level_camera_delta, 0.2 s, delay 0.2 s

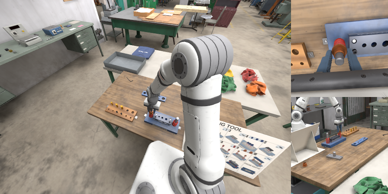R 46 658 380, 0 100 -2, 93 -1 -38, 34. Base. Camera 766, 0 79 62, 100 0 0

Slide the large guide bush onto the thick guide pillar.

R500494500 B500500500
